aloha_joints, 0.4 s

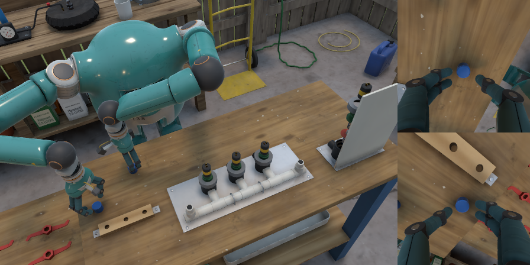R joints 82 84 -60 124 92 -85 112, 408 -267 903, 1 1 -100, 62 -78 0, 42, tips 0 -30 146, 12 29 146, -12 29 147. L joints 125 19 -88 104 -78 72 -57, 301 -123 905, -2 -1 -100, -97 -24 2, 42, tips 0 30 145, 12 -29 147, -12 -29 146. Torso joints 433. Base. Camera 1011 -71 1725, -65 19 -73, 37 93 -9
[2.176, 0.328, -1.535, 1.819, -1.363, 1.258, -1.000, 0.34, 0.000, 0.030, 0.145, 0.012, -0.029, 0.147, -0.012, -0.029, 0.146, 1.435, 1.464, -1.050, 2.169, 1.611, -1.488, 1.958, 0.33, 0.000, -0.030, 0.146, 0.012, 0.029, 0.146, -0.012, 0.029, 0.147, 0.433, 0.000, 0.000, 0.000]

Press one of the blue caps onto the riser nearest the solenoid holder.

[2.176, 0.327, -1.536, 1.817, -1.364, 1.257, -1.002, 0.34, 0.000, 0.030, 0.145, 0.012, -0.028, 0.146, -0.012, -0.030, 0.146, 1.434, 1.462, -1.050, 2.175, 1.608, -1.487, 1.966, 0.33, 0.000, -0.028, 0.145, 0.012, 0.029, 0.146, -0.012, 0.029, 0.147, 0.433, 0.000, 0.000, 0.000]
